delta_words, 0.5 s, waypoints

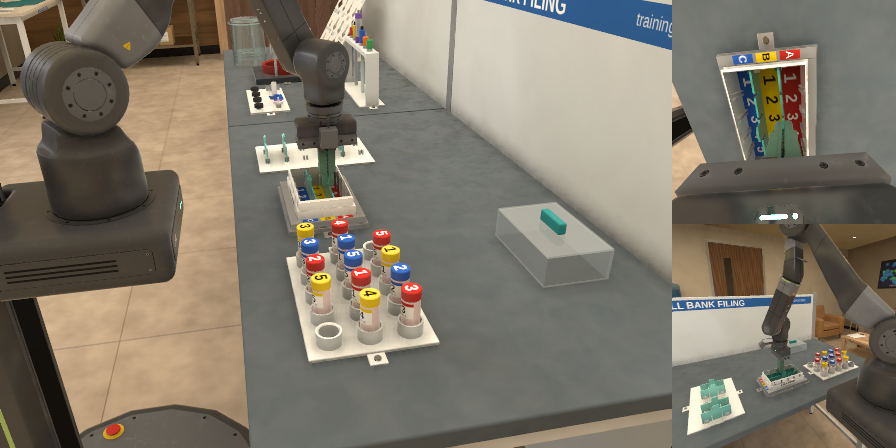R -30 440 1053, 0 100 0, 98 0 18, 1. Base. Camera 502, -1 46 89, 100 3 0

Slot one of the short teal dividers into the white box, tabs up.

R up 6 open 17 B500500500
